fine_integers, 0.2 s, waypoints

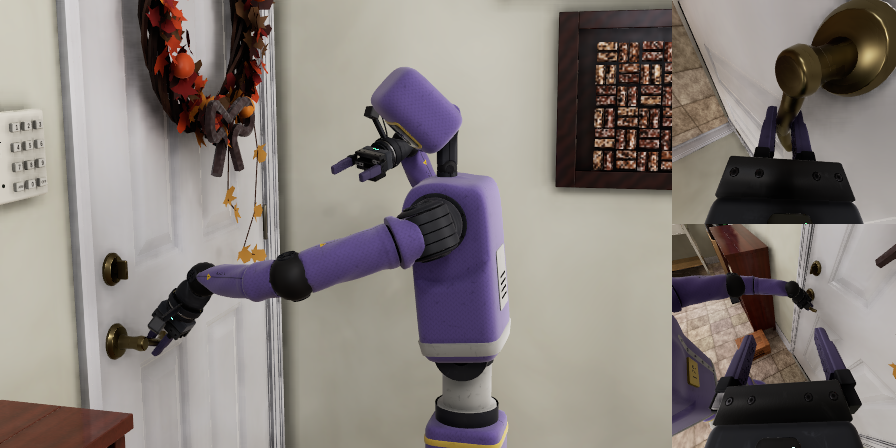R 270 -135 1204, 45 85 -27, 89 -44 12, 68. L 580 158 899, 64 -2 -76, 76 -11 64, 16. Camera -319 1789 1446, 30 -94 -17, -95 -30 -2
26963,-13499,120355,-17611,-12172,-14415,6800,57960,15777,89898,19257,17094,6814,1594

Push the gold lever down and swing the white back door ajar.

27038,-13466,120337,-17616,-12186,-14408,6800,57944,16469,88426,20231,17084,8453,28
